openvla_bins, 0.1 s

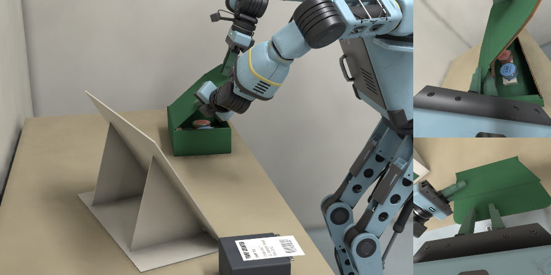R 55 -194 1903, -36 89 27, -11 -33 94, 31. L -20 -94 1872, -44 4 90, 68 67 30, 7. Base. Camera 671, -1 -94 -33

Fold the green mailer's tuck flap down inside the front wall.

130 136 130 128 127 130 71 128 128 128 127 128 129 1 128 128 128
